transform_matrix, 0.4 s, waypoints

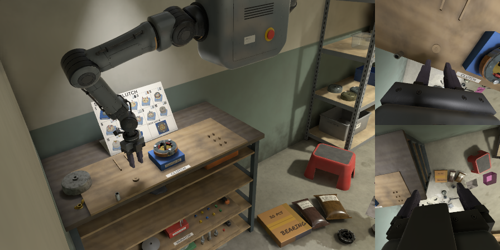R 453 -485 380, 0 0 -100, 0 -100 0, 94. L 191 425 118, -1 0 -100, 21 -98 -1, 34. Base. Camera -834 756 899, 74 -44 -50, -54 -84 -7
right matrix: 1.000 0.000 0.000 0.453 0.000 -1.000 0.001 -0.485 0.000 -0.001 -1.000 0.380; gripper: 0.094
left matrix: 0.977 0.211 -0.006 0.191 0.211 -0.977 0.005 0.425 -0.005 -0.006 -1.000 0.118; gripper: 0.034
base: 0.000 0.000 0.000

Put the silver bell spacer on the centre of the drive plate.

right matrix: 1.000 0.000 0.000 0.453 0.000 -1.000 0.000 -0.485 0.000 0.000 -1.000 0.380
left matrix: 0.942 0.337 0.000 0.135 0.337 -0.942 -0.001 0.547 0.000 0.001 -1.000 0.077
